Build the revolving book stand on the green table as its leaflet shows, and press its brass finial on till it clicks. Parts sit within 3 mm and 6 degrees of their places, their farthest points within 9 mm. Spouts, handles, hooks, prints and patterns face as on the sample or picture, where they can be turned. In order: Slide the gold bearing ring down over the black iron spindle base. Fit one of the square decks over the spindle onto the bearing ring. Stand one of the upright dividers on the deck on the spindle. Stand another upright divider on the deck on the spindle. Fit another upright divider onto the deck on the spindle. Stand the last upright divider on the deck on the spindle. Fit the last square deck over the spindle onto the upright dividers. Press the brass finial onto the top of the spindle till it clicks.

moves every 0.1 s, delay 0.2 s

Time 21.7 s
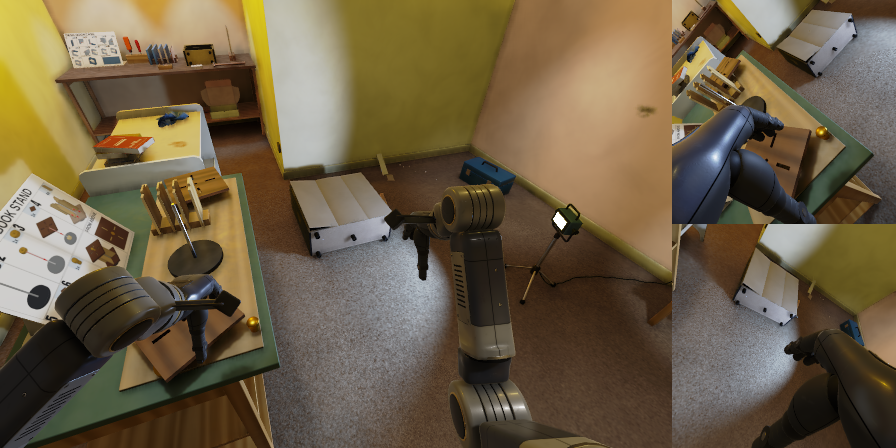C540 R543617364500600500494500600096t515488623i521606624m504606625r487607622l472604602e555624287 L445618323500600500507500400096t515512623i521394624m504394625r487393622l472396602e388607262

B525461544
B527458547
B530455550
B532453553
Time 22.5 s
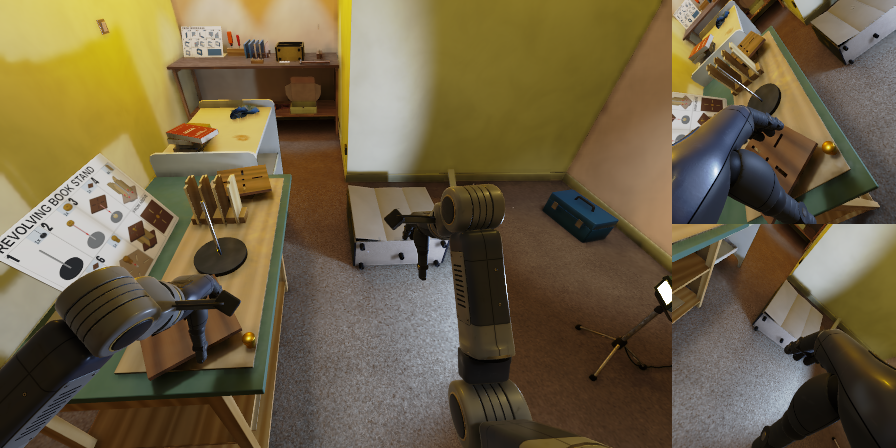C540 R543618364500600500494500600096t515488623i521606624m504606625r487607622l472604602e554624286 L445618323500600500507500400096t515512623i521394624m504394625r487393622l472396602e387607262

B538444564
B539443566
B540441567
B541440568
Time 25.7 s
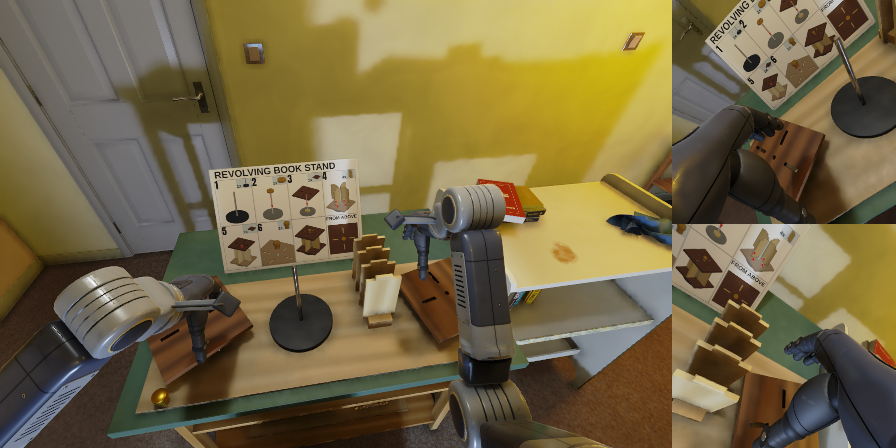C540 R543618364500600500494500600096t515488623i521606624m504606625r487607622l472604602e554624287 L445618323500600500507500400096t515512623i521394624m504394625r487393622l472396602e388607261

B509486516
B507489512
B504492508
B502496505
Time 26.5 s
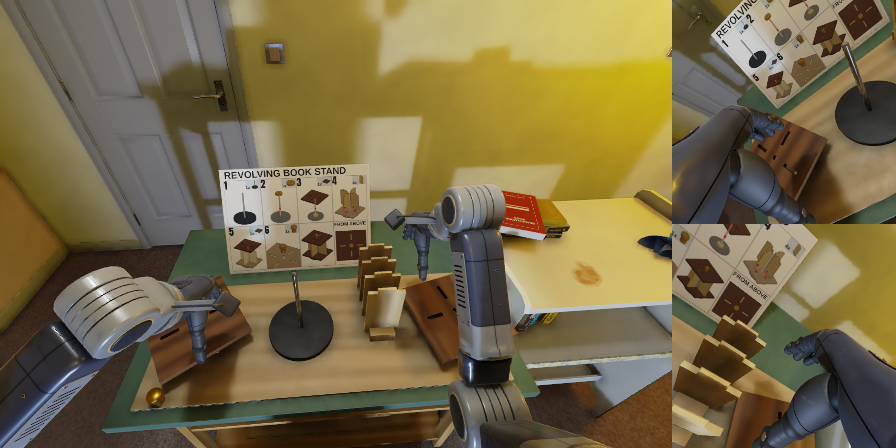C540 R543618364500600500494500600096t515488623i521606624m504606625r487607622l472604602e555624289 L445618323500600500507500400096t515512623i521394624m504394625r487393622l472396602e389607261

hold
hold
hold
hold
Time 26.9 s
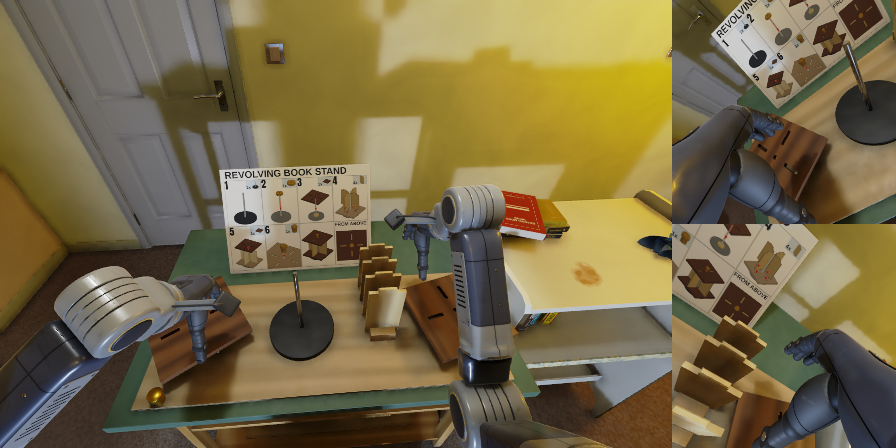C540 R543618364500600500494500600096t515488623i521606624m504606625r487607622l472604602e555624289 L445618323500600500507500400096t515512623i521394624m504394625r487393622l472396602e389607261

R500498499
R501493501502500501500
R502484503504500503500e508495506
R503472505507500505500e515491509
R504462506510501507500e520488512
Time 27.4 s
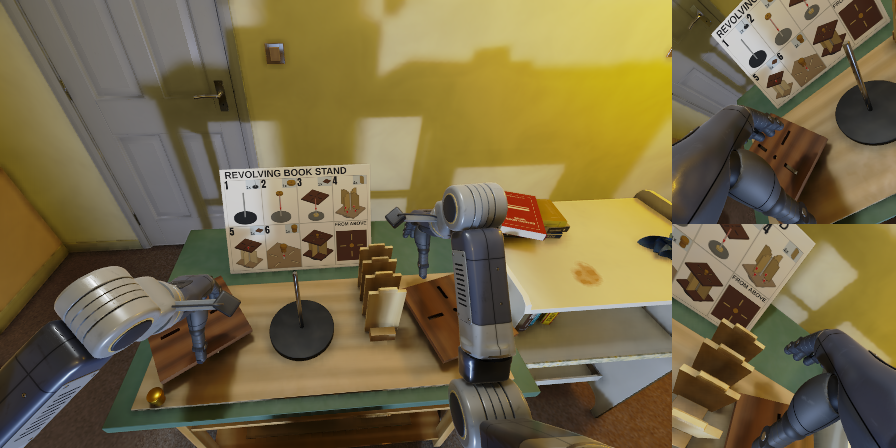C540 R543616365499600502494498600096t515488623i521606624m504606625r487607622l472604602e555624289 L445618323500600500507500400096t515512623i521394624m504394625r487393622l472396602e389607261

R505453504512500508500e525484513
R505446500513499508500e532480513
R505442496513498508500e539476512
R505444489512496507500e544473508
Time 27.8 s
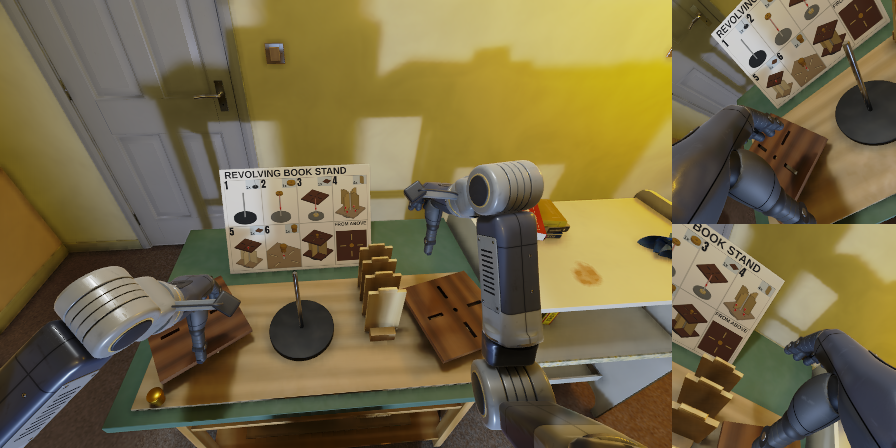C540 R544598368489598517495483598096t515488623i521606624m504606625r487607622l472604602e564619294 L445618323500600500507500400096t515512623i521394624m504394625r487393622l472396602e389607261

R504449481510495506500e548469502
R503457475507495504500e551467496
R502469470503495501500e553465489
R501481466499496500500e551463482
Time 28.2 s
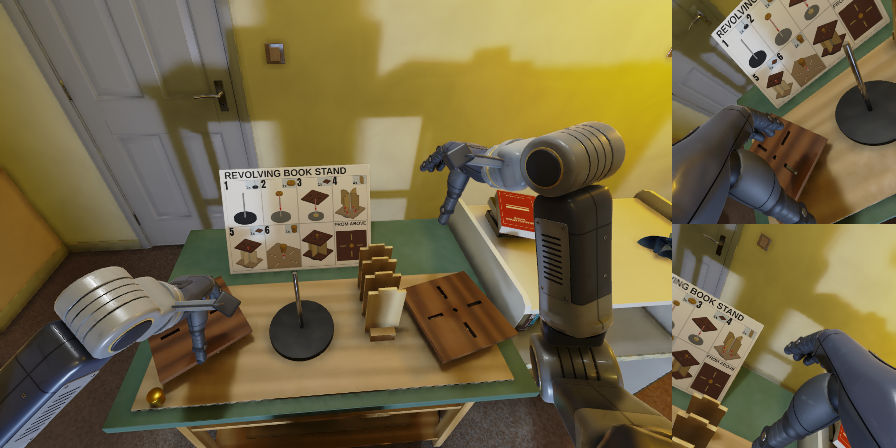C540 R545575363479592532492466594096t515488623i521606624m504606625r487607622l472604602e582607297 L445618323500600500507500400096t515512623i521394624m504394625r487393622l472396602e389607261

R501493464495497499500e548462476
R502504463491498498500e544463471
R504513464488499498500e537464468
R506517465486501498500e530466468
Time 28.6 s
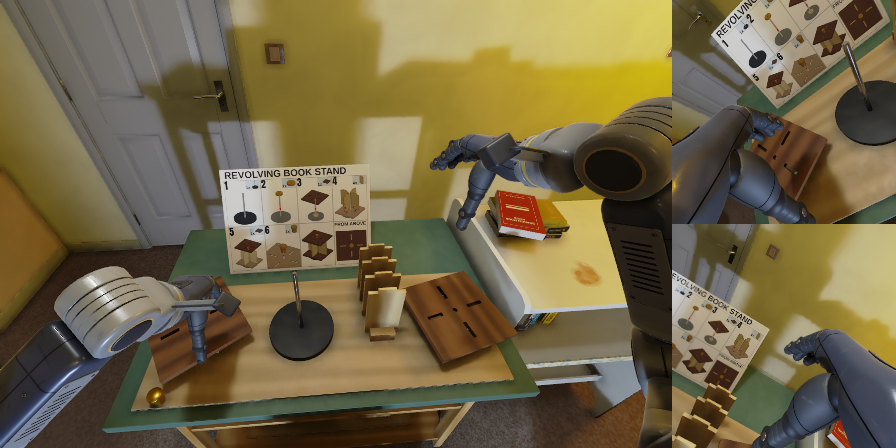C540 R546568348479594528486469594096t515488623i521606624m504606625r487607622l472604602e604590290 L445618323500600500507500400096t515512623i521394624m504394625r487393622l472396602e389607261

R508519467486503498500e524471469
R507518471487504499500e518474472
R506516476488504500500e513480477
R505512482491503500500e508485483
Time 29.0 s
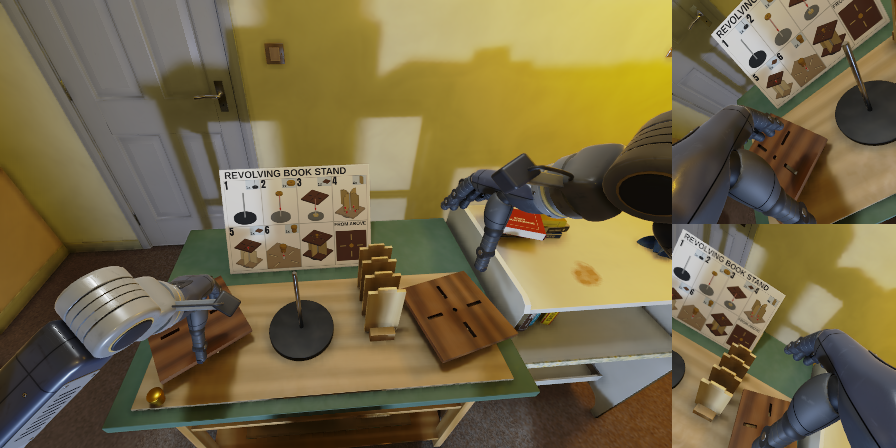C540 R549576333482598510489488599096t515488623i521606624m504606625r487607622l472604602e618576276 L445618323500600500507500400096t515512623i521394624m504394625r487393622l472396602e389607261

R504507488494502499500e506491489
R502503494e501495497
Re500499500
hold
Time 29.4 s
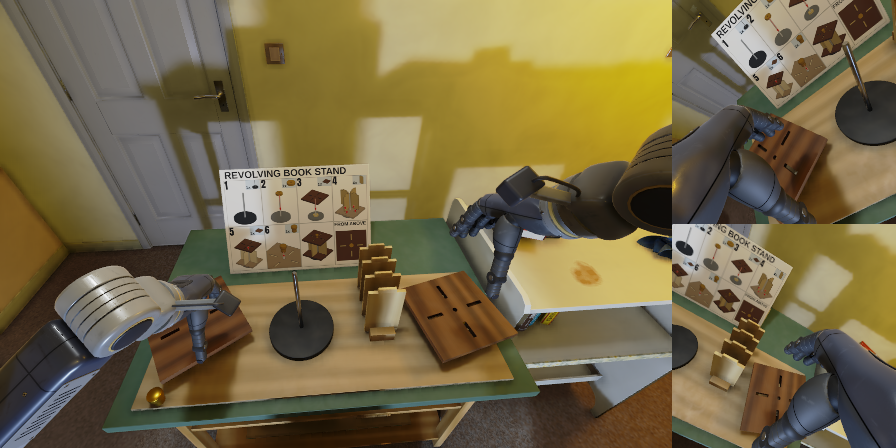C540 R551581326483599499493500600096t515488623i521606624m504606625r487607622l472604602e622569268 L445618323500600500507500400096t515512623i521394624m504394625r487393622l472396602e389607261

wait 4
R499498498
hold
hold
hold
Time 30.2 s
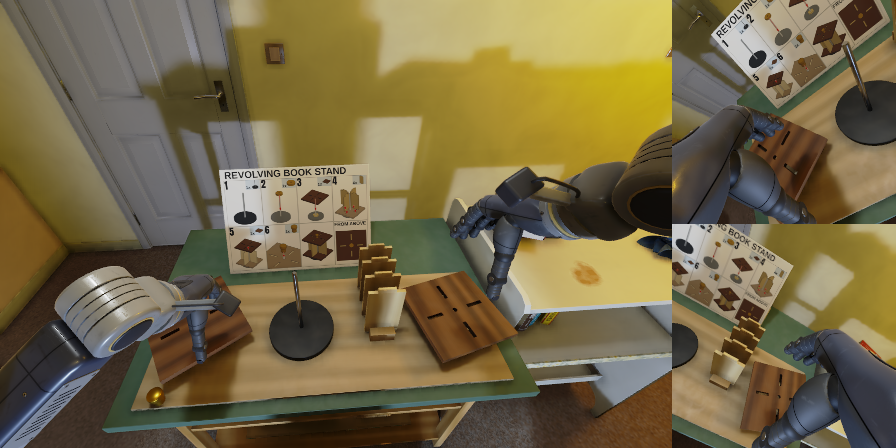C540 R551581326483599499493500600096t515488623i521606624m504606625r487607622l472604602e622569268 L445618323500600500507500400096t515512623i521394624m504394625r487393622l472396602e389607261

R500503498e500504500 L500503499e500503500
R500510498e500510500 L500509499e500510500
R500517499e500518500 L500517499e500517500
R500523500e500523500 L500523499e501522498
R500524499e500524499 L500524499e501523497
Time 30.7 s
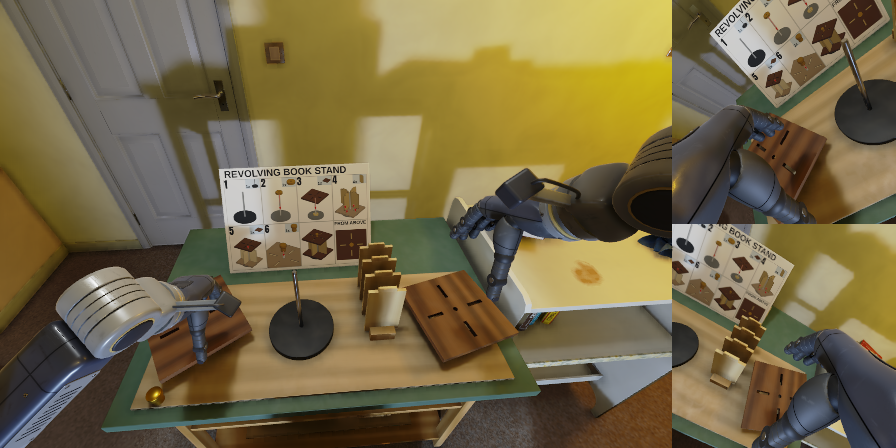C540 R551581326483599499493500600096t515488623i521606624m504606625r487607622l472604602e622569268 L445618323500600500507500400096t515512623i521394624m504394625r487393622l472396602e389607261

R500521499e500522499 L499522499e500521498
R500519499e500520500 L499519499e500520501
R499519499e500520501 L500519499e500520501
R499518499e500519501 L500518499e500519502
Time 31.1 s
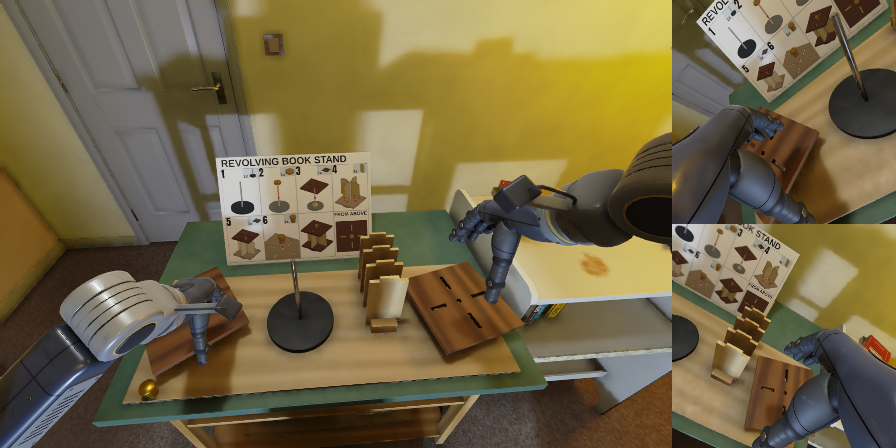C540 R551583326483599499493500600096t515488623i521606624m504606625r487607622l472604602e622570267 L445620323500600500507500400096t515512623i521394624m504394625r487393622l472396602e389608260

R500512499e500514502 L500512499e499515505
Le499507505
hold
hold
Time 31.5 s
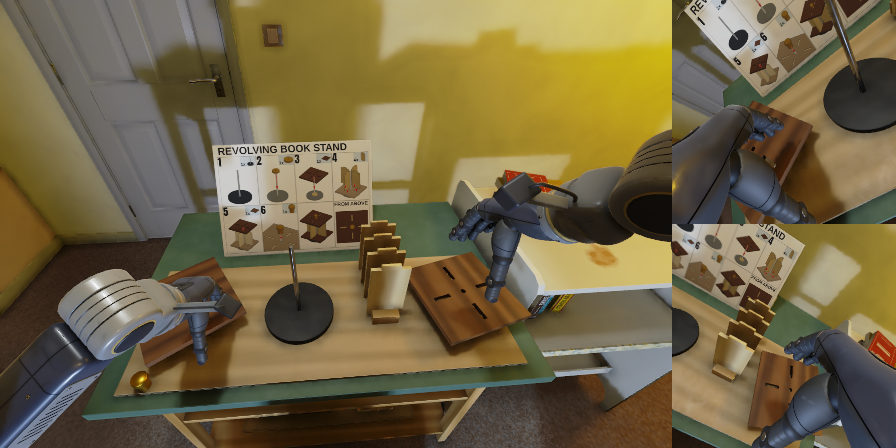C540 R551582326483599499493500600096t515488623i521606624m504606625r487607622l472604602e622569267 L445619323500600500507500400096t515512623i521394624m504394625r487393622l472396602e389607261

hold
hold
hold
Li499500500m500513500r500505501
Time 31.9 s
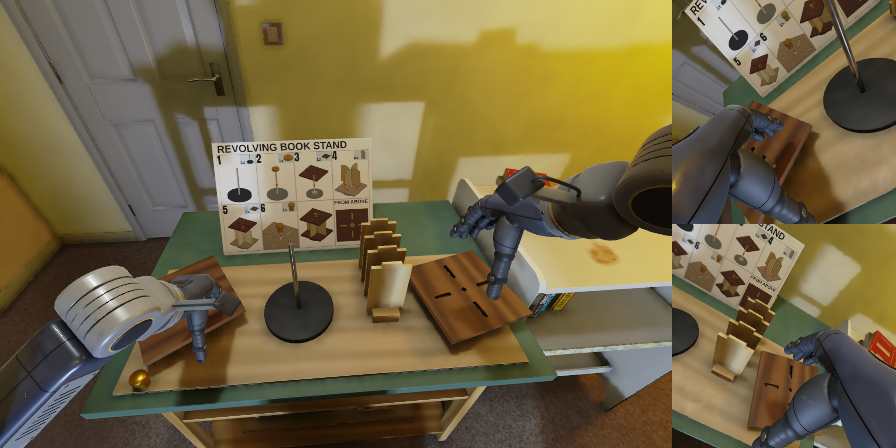C540 R551581326483599499493500600096t515488623i521606624m504606625r487607622l472604602e622569268 L445618323500600500507500400096t515512623i521394624m504394625r487393622l472396602e389607261

Li496500500m500539491r500528499l501515506
Li495500500m501557468r501560478l505546502
Li495500500m502547453r502559452l507564478
Lm502524459r504536447l506548454
Ll503521458
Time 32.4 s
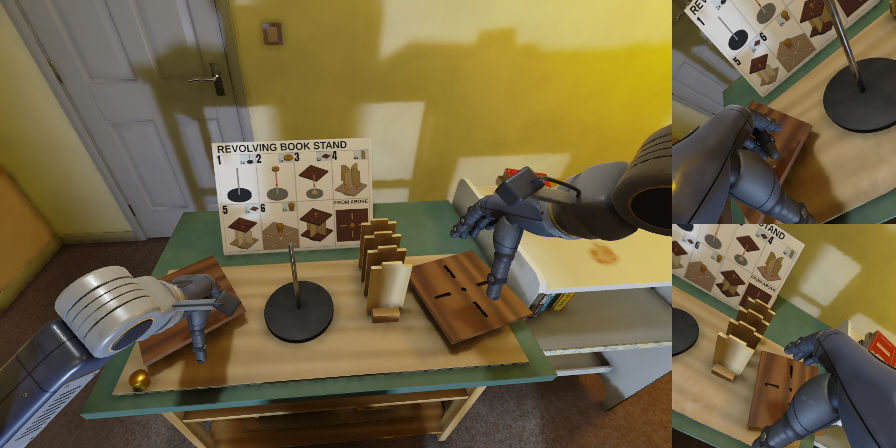C540 R551581326483599499493500600096t515488623i521606624m504606625r487607622l472604602e622569268 L445618323500600500507500400078t515512623i517395624m505443606r486439612l474427609e389607261

Ll500500478
Lr500499497l501500495
Lr500500499l501500498
Ri499500500m500491500r500498500 Ll501500498
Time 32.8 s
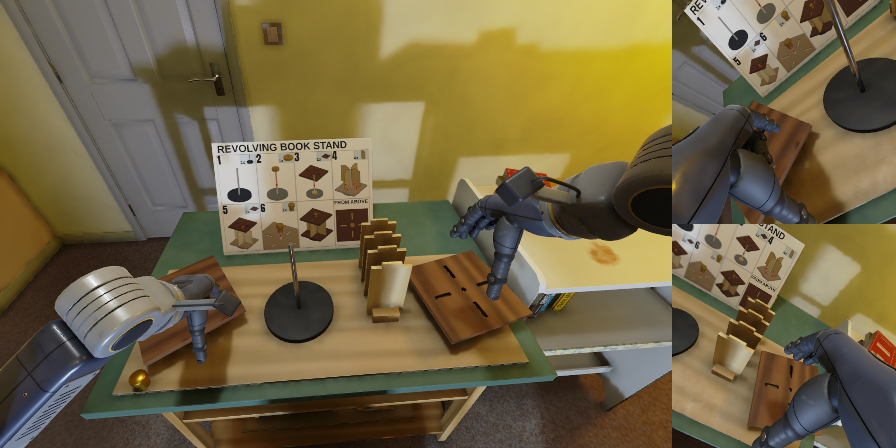C540 R551581326483599499493500600096t515488623i521606624m504606625r487607622l472604602e622569268 L445618323500600500507500400072t515512623i515395624m506456575r490460567l479462562e389607261

Ri497500500m500470494r500475500l501490505 Ll500499497
Ri495500500m501447474r501445484l504460505 Ll500500499
Ri495500500m502448453r502440459l507438484 Ll500500499
Rm502469456r502460446l506447457
Rm501490474l503474455
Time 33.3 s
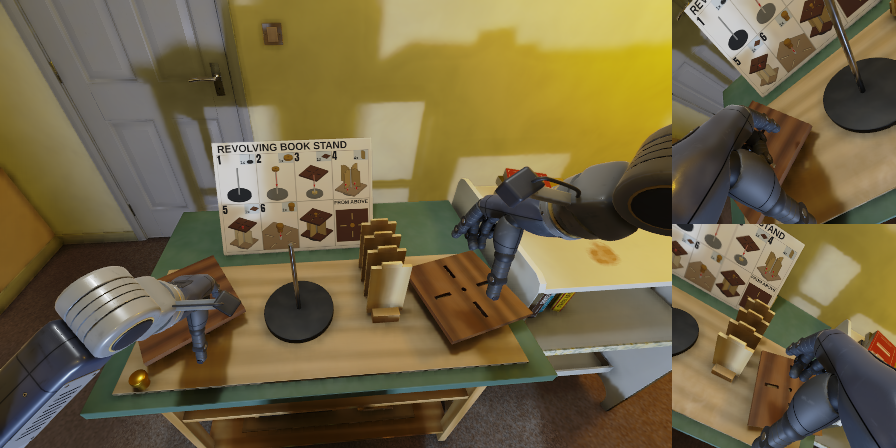C540 R551581326483599499493500600081t515488623i517605624m505563611r488566615l474579610e622569268 L445618323500600500507500400072t515512623i515395624m506456575r490460566l479461560e389607261

Rl500497472
Rm500499498l500500493
Rm500500499r500500499l501500498
Rl501500498
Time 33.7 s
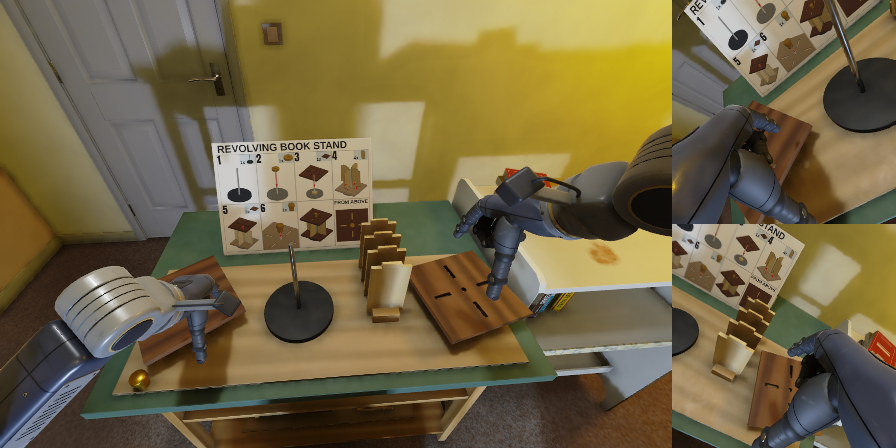C540 R551581326483599499493500600072t515488623i515605624m506544575r490540567l478539562e622569268 L445618323500600500507500400072t515512623i515395624m506456575r490460566l479461560e389607261

Rl501500498
hold
Rl500500499
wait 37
L494501504499500501500t500492502i500514502
L486501510498500501500t500488502i500517502
L475502519496499502500t500489501i500515501
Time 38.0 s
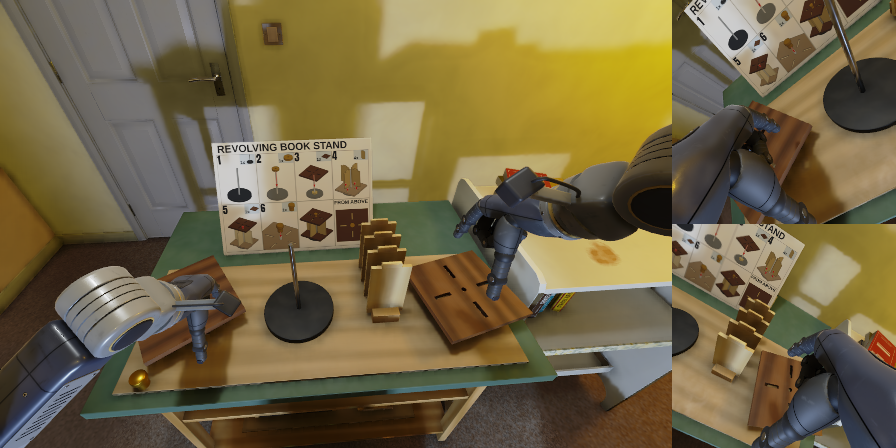C540 R551581326483599499493500600072t515488623i515605624m506544574r490540567l478539560e622569268 L445618323500600500506500400072t515512623i515395624m506456575r490460566l479461560e389607261

L466504526494499503500t500489500i500504500
L461504531493499504500t500491500i500503500
L459504532493500504500t500498500i500505500m500500499e492482510
L459504532494500504500t500489500i501517499m500500497r500499498l500499498e493481511
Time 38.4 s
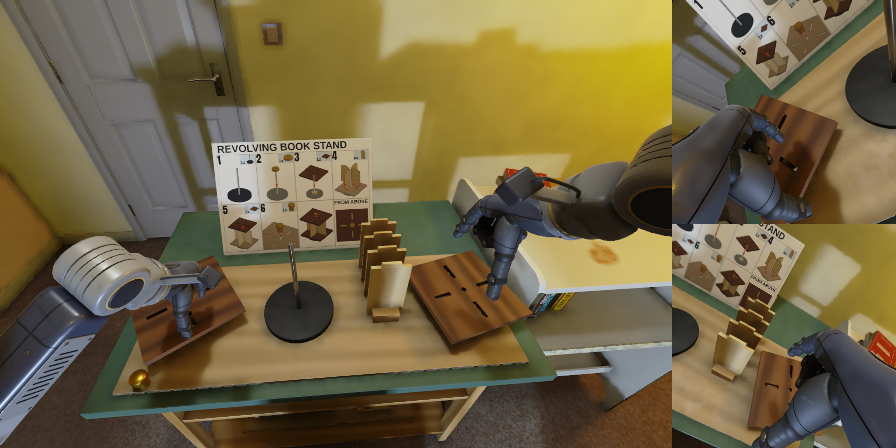C540 R551581326483599499493500600072t515488623i515605624m506544574r490540567l478539560e622569268 L433620333496600492508492401049t515498625i515411626m506456575r490460566l479461560e387604262

L459504532494499504500t500500499i500501500m500500499r500499500l501500500e496482514
L460504531493499504500t500486499i500509499m500500499r500500498l500500499e499482517
L460505531493499504500t500502500i500492500m500500502r500500501l500500501e502482520
L461506531494499504500i500494500e504483521
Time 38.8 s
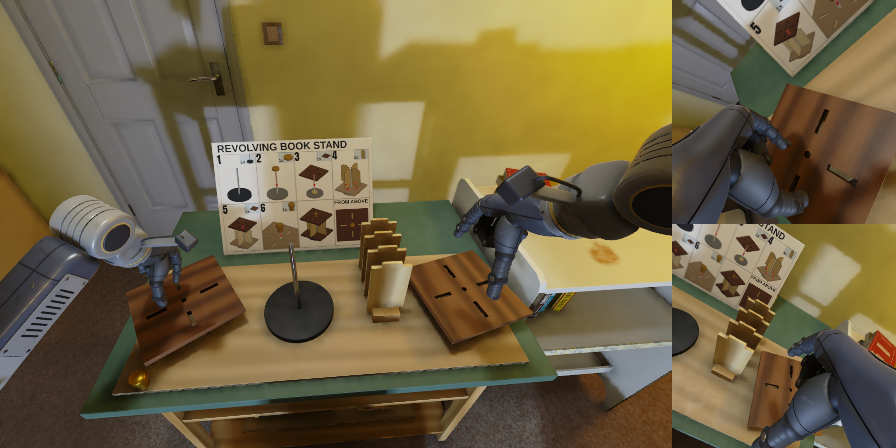C540 R551581326483599499493500600072t515488623i515605624m506544574r490540567l478539560e622568268 L415621347491598481509482402038t515491625i515420626m506456573r490459565l479461559e385596267

L465508527495499504500m500500501e505486519
L478512517497500503500
L491515506
L499510500
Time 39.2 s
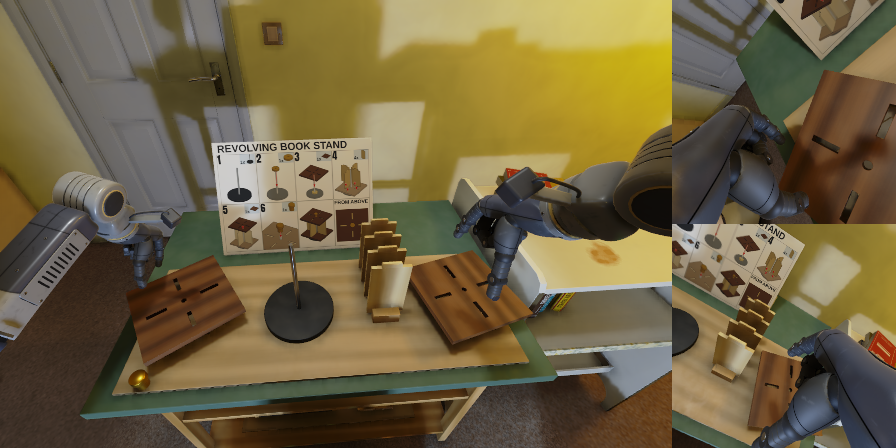C540 R551581326483599499493500600072t515488623i515605624m506544574r490540567l478539560e622569267 L399625359486595471511473404042t515492625i515414626m506456574r490460566l478461560e386588275

L501503498
hold
hold
hold
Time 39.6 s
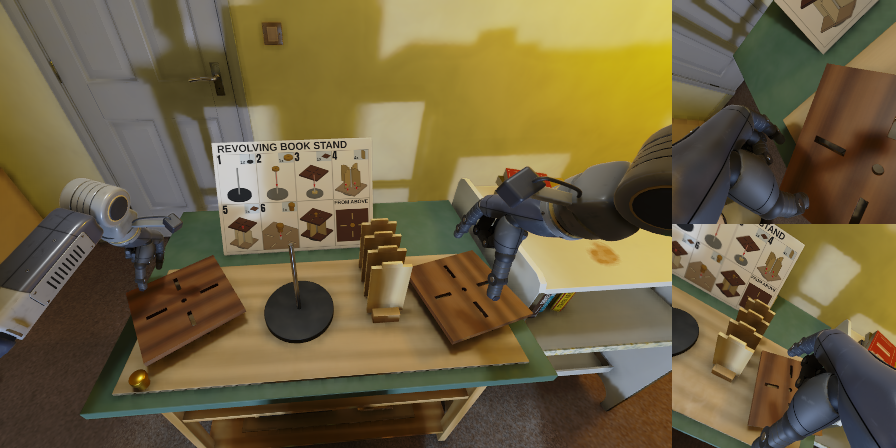C540 R551581326483599499493500600072t515488623i515605624m506544574r490540567l478539560e622569267 L398628360485595471511473404042t515492625i515414626m506456574r490460566l478461560e387590276

hold
hold
L500499498
hold
hold
L500499499
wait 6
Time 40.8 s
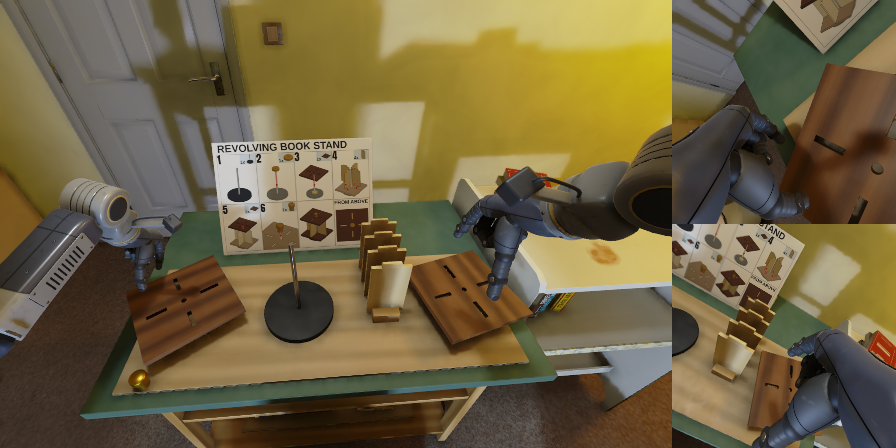C540 R551581326483599499493500600072t515488623i515605624m506544574r490540567l478539560e622569267 L398628359485595471511473404042t515492625i515414626m506456574r490460566l478461560e387590276

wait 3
L500501499
L500507499
L501513498
L503514496
L505512492
L507506487
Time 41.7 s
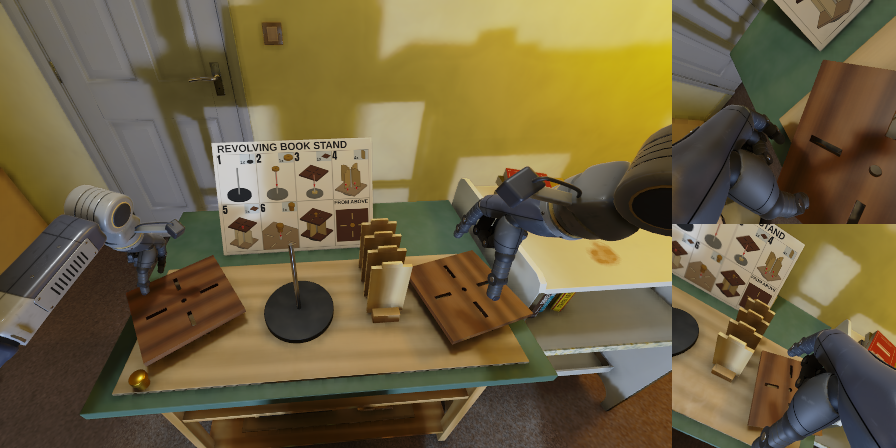C540 R551581326483599499493500600072t515488623i515605624m506544574r490540567l478539560e622569267 L398632359485595471511473404042t515492625i515414626m506456574r490460566l478461560e387591275

L509502483
L511500481i500502500
L512500481e497504490
L512499482e497503491
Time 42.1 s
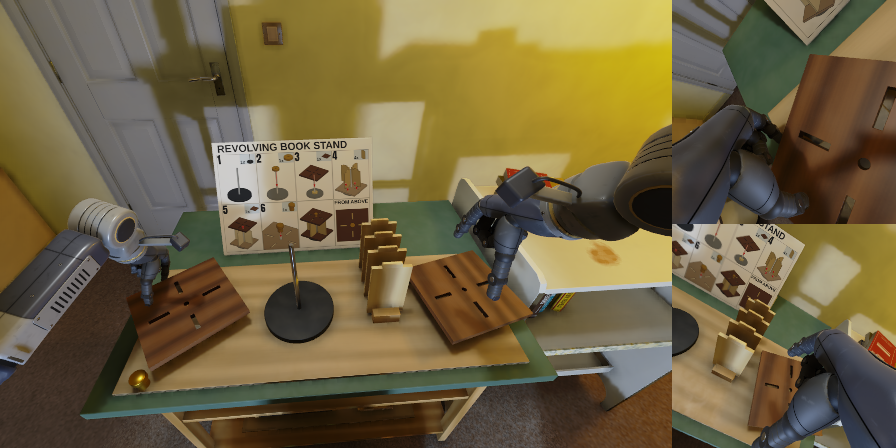C540 R551581326483599499493500600072t515488623i515605624m506544574r490540567l478539560e622569267 L401635354485595472511473404043t515492625i515412625m506456574r490460566l478461560e387595271

L510499485t500502500i501500500e498503493
L504497492
L499494499
L497488502
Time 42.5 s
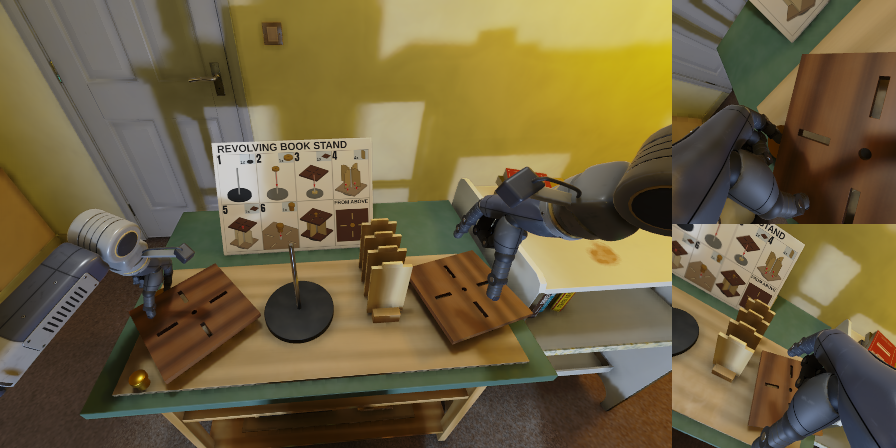C540 R551581326483599499493500600072t515488623i515605624m506544574r490540567l478539560e622569267 L406634347485595472511473404044t515493625i515412625m506456574r490460566l478461560e386597267

L498484502
L499488501i500499500
L500495499
hold
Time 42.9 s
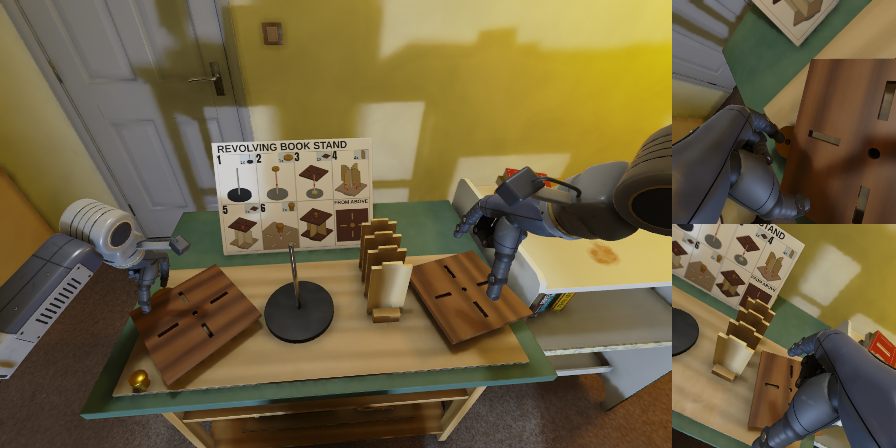C540 R551581326483599499493500600072t515488623i515605624m506544574r490540567l478539560e622569267 L405629348485595472511473404045t515494625i515412625m506456574r490460566l478461560e385595268

hold
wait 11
L499494500500501498500
L497490501501502496500t500498500i500502500
L494494504502505492500t500497500i500505500
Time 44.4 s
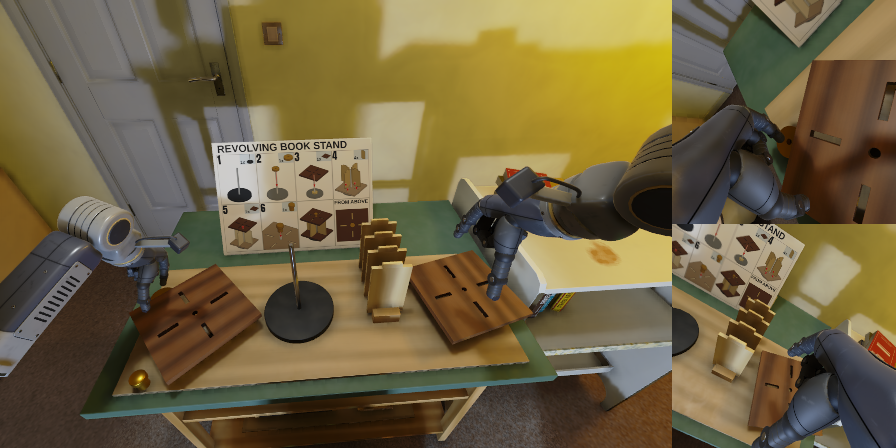C540 R551581326483599499493500600072t515488623i515605624m506544574r490540567l478539560e622569267 L405629348485595471511473404045t515494625i515412625m506456574r490460566l478461560e385594268

L490500507503507488500t500499500i500502500
L488504509503509485500t500496500i500506500
L487505509503509484500t500500499i500499500
L487506509503509484500
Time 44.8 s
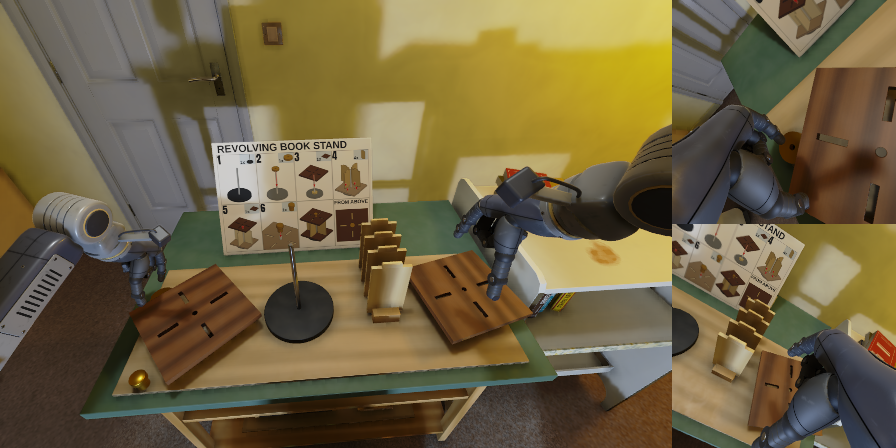C540 R551581326483599499493500600072t515488623i515605624m506544574r490540567l478539560e622569268 L403627350494596474502474403042t515492625i515415625m506456574r490460566l478461560e384595267

L488505509504509484500t500502500
L489505509504510484500
L489505509504510485500
L488506510503510485500
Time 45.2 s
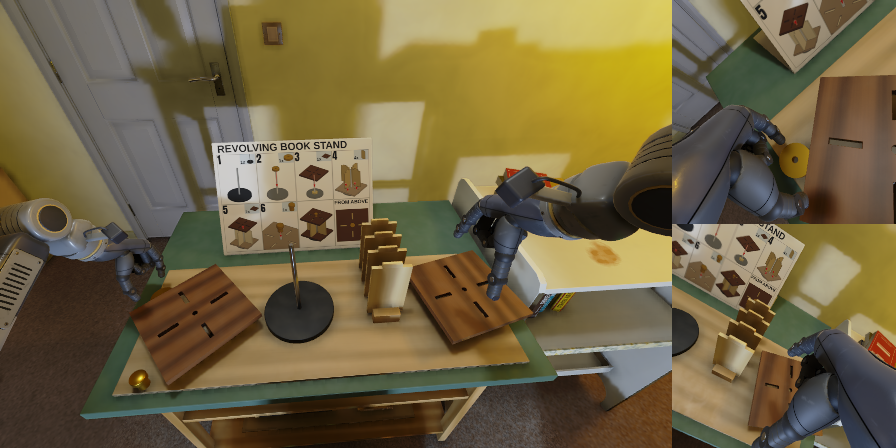C540 R551581326483599499493500600072t515488623i515605624m506544574r490540567l478539560e622569267 L398630355515596478482481403042t515492624i515415625m506456574r490460566l478461560e386597267

L488506510503509485500
L489506508503508486500
L490507507503508488500
L497510503502506491500
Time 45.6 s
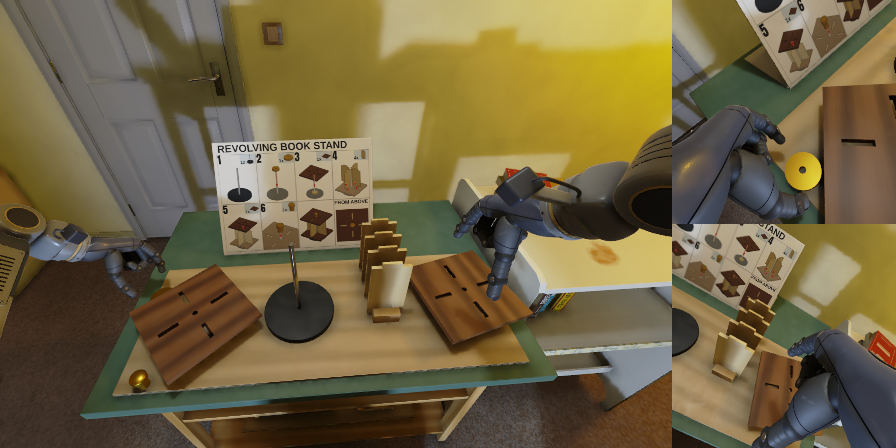C540 R551581326483599499493500600072t515488623i515605624m506544574r490540567l478539560e622569267 L394632359534592479465491407043t515493625i515414625m506456574r490460566l478461560e389595275

L504514499501503495500
L504512497
L502505497
L501501498500500500500
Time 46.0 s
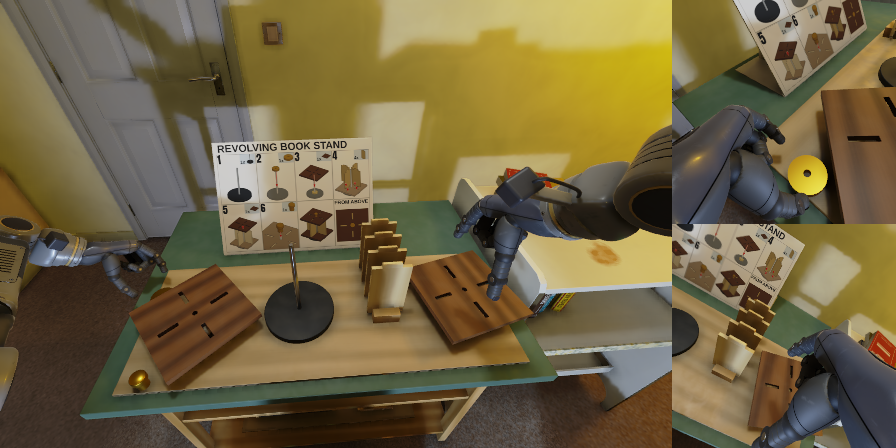C540 R551581326483599499493500600072t515488623i515605624m506544574r490540567l478539560e622569267 L393637361545587478456500410043t515493625i515414625m506456574r490460566l478461560e393590284

L500500498
hold
hold
hold
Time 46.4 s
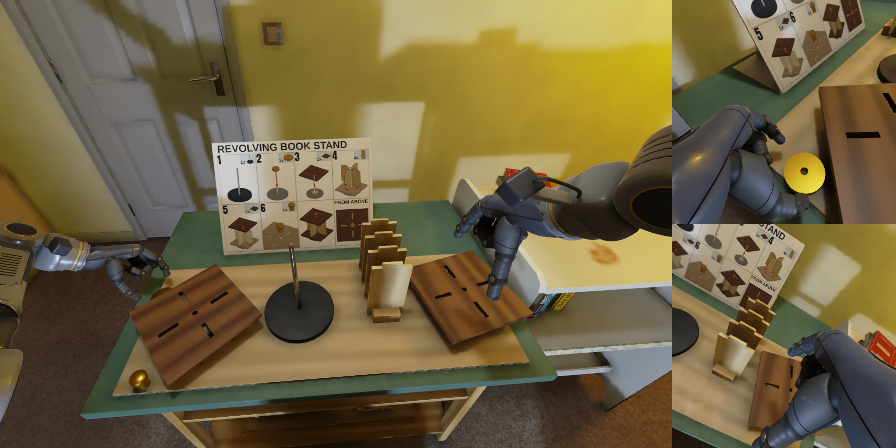C540 R551581326483599499493500600072t515488623i515605624m506544574r490540567l478539560e622569267 L393638361545586478456500410043t515493625i515414625m506456574r490460566l478461560e394591284

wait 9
L503503498
L505508497
L507514495
L508517494
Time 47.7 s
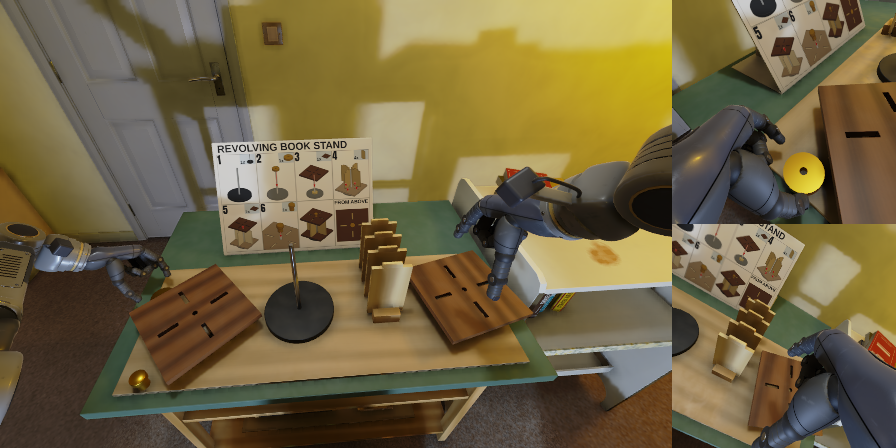C540 R551581326483599499493500600072t515488623i515605624m506544574r490540567l478539560e622569267 L394639361545586478456500410043t515493625i515414625m506456574r490460566l478461560e394591283

L508515494
L506510496
L503505498
hold
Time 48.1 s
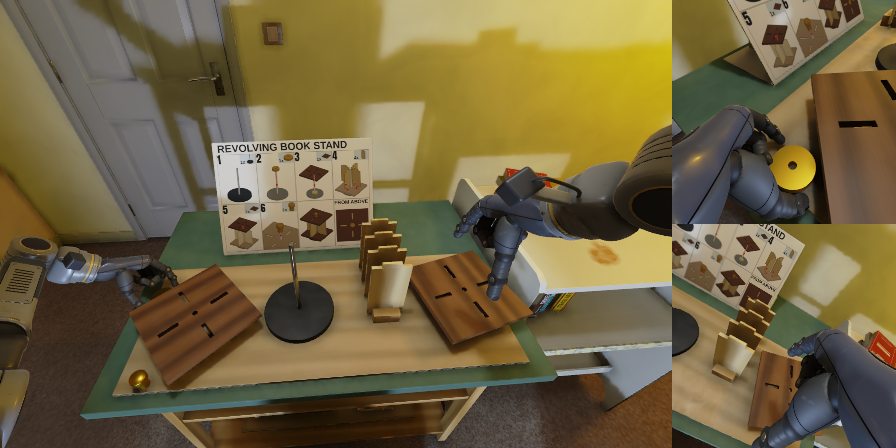C540 R551581326483599499493500600072t515488623i515605624m506544574r490540567l478539560e622569267 L397646359545586478456500410043t515493625i515414625m506456574r490460566l478461560e394597280

hold
Lt499496500i499505500
hold
Li500505500
Lt500496500i500505500
Li500505500
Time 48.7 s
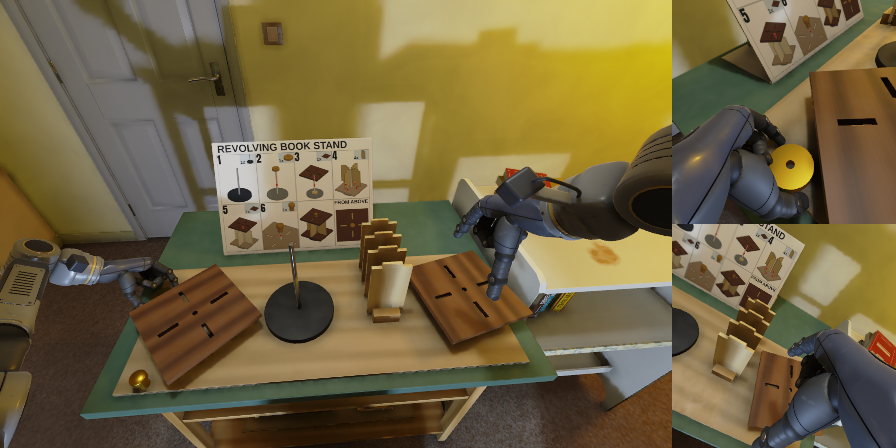C540 R551581326483599499493500600072t515488623i515605624m506544574r490540567l478539560e622569267 L397647359545586478456500410040t515492625i515417625m506456574r490460566l478461560e395598280

Li500505500
Lt500496500i500505500
Li500505500
Lt500496500i500505500
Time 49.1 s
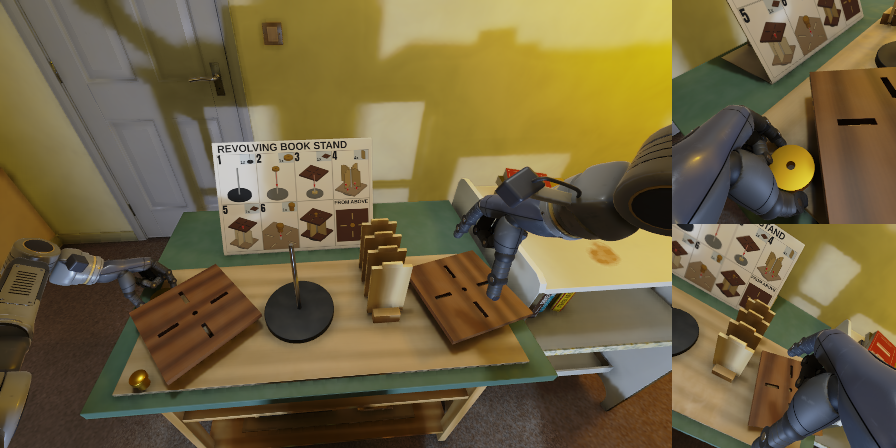C540 R551581326483599499493500600072t515488623i515605624m506544574r490540567l478539560e622569267 L397647359545587478456500410037t515491625i515422625m506456574r490460566l478461560e395598280

Lt500499500i500501500
Lt501488499i501511498m500500499r500500499l501500499
Lt502477497i503521495m500500497r500500497l501500497
Lt502469494i503528492
Lm500500497r500500497
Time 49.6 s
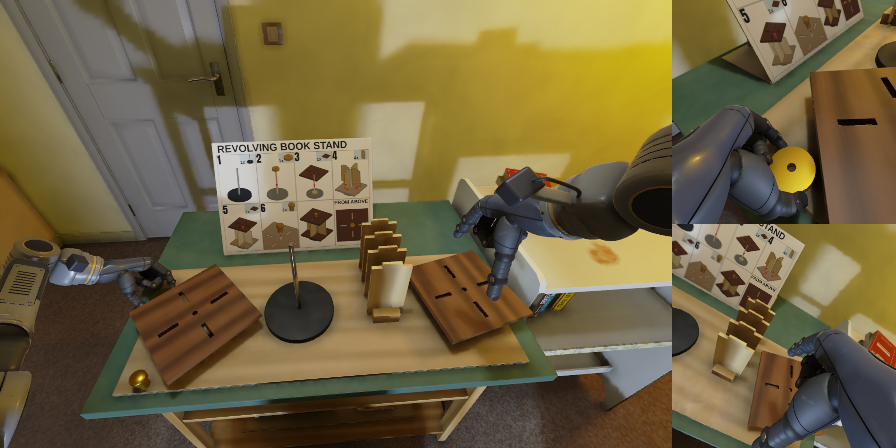C540 R551581326483599499493500600072t515488623i515605624m506544574r490540567l478539560e622569267 L397647359545587478456500410034t515490625i515426625m506456574r490460566l479461559e395598280

Lt502468494i503527492m500500497r500500497l500500498
Lm500500497l501500498
Lm500500497r500500497l501499498
Lm500500497r500500497l500499498
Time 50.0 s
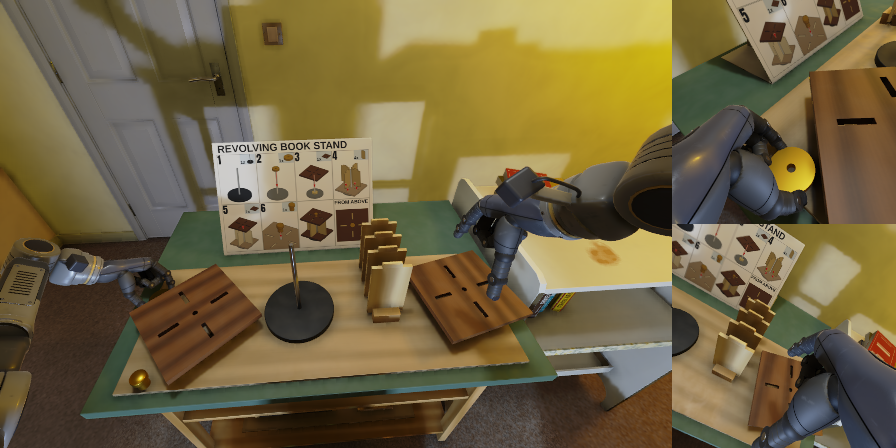C540 R551581326483599499493500600072t515488623i515605624m506544574r490540567l478539560e622569268 L397647359545587477456499410033t514489624i514427625m506456570r490460562l479461556e394598280

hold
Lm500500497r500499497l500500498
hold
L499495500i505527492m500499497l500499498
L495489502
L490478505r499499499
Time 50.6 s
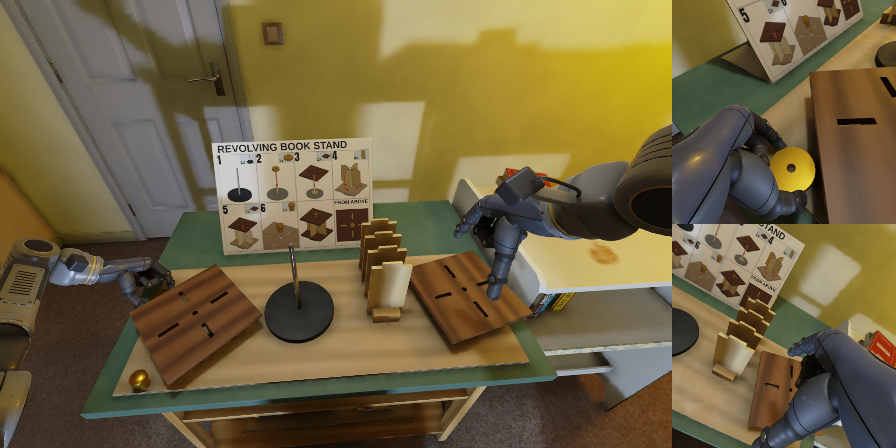C540 R551581326483599499493500600072t515488623i515605624m506544574r490540567l478539560e622569268 L397647359545586477456499410033t514489625i514427625m506456565r491459557l479460552e395598280

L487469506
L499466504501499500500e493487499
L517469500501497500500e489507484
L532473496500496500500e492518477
